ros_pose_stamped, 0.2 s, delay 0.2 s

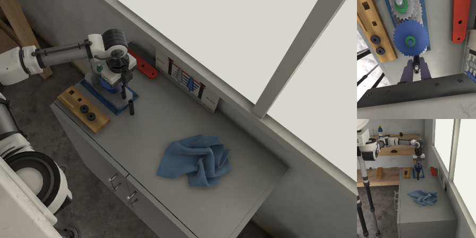R 639 194 125, 0 0 -100, 100 2 0, 17. Base. Camera 292 -294 1081, 37 25 -90, 67 -73 7
pose: {position: {x: 0.6393, y: 0.1943, z: 0.1245}, orientation: {x: 0.701, y: 0.713, z: 0.002, w: 0.001}}
gripper: {position: 0.0171}
base: {forward: 0.0000, left: 0.0000, turn_left: 0.000}

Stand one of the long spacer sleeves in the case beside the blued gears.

pose: {position: {x: 0.6394, y: 0.1943, z: 0.1083}, orientation: {x: 0.701, y: 0.713, z: 0.003, w: 0.002}}
gripper: {position: 0.0000}
